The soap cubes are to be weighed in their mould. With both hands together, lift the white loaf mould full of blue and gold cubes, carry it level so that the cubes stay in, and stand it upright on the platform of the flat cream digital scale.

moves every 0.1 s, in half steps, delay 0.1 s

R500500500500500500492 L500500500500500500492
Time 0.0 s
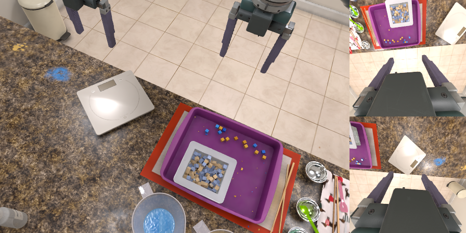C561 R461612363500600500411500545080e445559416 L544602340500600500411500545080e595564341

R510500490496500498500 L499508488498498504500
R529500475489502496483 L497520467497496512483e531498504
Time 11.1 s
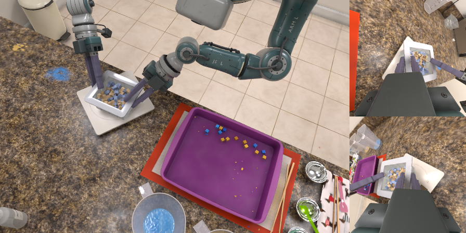C561 R452662362517567428425557535018e440593453 L476662349432568473427441534017e572624358

R499500496498500501505 L497500502502500499505
hold
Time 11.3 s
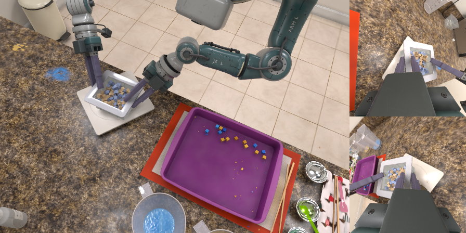C561 R452663362517567428425556535018e440593453 L477662349432568473427441534018e572624358

hold
R500498497500500500505
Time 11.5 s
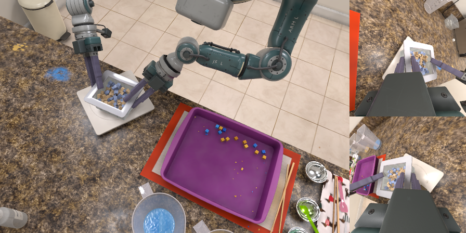C561 R452663362517567428425557535018e440593452 L477662349432568473427441534018e572624358

hold
R502498496 L497500502500500500505
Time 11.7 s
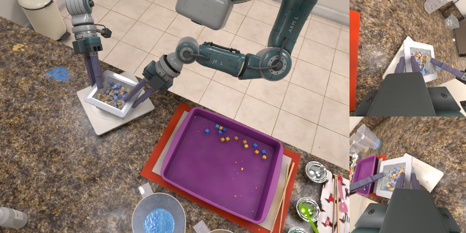C561 R451663362517567428425557535018e440593453 L477662349432568473427441534018e572624358

R502500496498500501500 L497500502
hold
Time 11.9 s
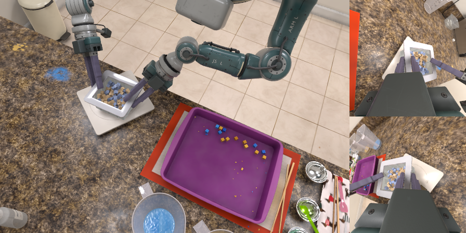C561 R452663362517567428425556535018e440593452 L476662349432568472427441534018e572624358

hold
R502504496 L497506502
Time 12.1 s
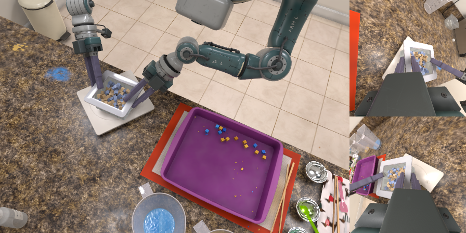C561 R451663362517567428425557535018e440594452 L477662349432568472427441534018e572624358

R502510496 L497512502
R500512497500500500505 L498514501502500499505
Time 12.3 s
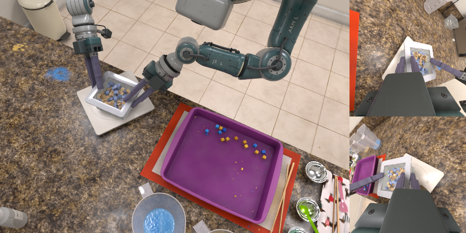C561 R452663361517567428425557534016e440594452 L476663349432568472427441534016e572625359

R498512501500500500522 L498512501502502499522
L498512501500502497500
